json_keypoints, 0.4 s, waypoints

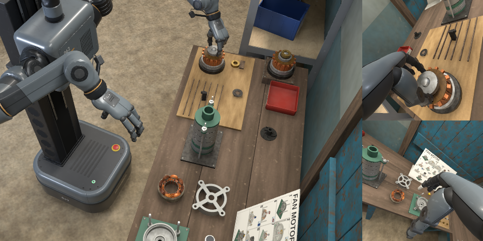R 478 -288 1185, 0 0 -100, 100 0 0, 96, tips 17 -13 122, 29 106 123, 6 107 125, -18 107 121. L 538 427 913, 0 1 -100, -86 52 0, 34, tips 16 -12 124, 27 -81 125, 6 -45 64, -14 -43 57. Base. Camera 877 -877 2143, -20 56 -80, 91 41 5
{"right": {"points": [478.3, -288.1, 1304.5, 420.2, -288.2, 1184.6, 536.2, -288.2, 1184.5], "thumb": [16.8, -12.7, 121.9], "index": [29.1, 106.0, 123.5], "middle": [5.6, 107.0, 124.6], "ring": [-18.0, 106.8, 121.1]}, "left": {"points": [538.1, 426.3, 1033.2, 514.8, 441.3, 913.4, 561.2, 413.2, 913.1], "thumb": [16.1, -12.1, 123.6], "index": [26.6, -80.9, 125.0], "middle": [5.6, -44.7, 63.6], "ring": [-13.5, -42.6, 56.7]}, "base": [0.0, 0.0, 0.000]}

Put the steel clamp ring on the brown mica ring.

{"right": {"points": [478.1, -288.3, 1304.5, 420.0, -288.3, 1184.6, 536.0, -288.3, 1184.5]}, "left": {"points": [538.2, 426.4, 1029.1, 521.4, 437.4, 909.2, 554.9, 417.2, 909.0], "thumb": [18.5, -26.9, 122.3], "index": [25.7, -65.6, 123.0], "middle": [5.6, -44.8, 63.5], "ring": [-13.4, -42.6, 56.6]}}
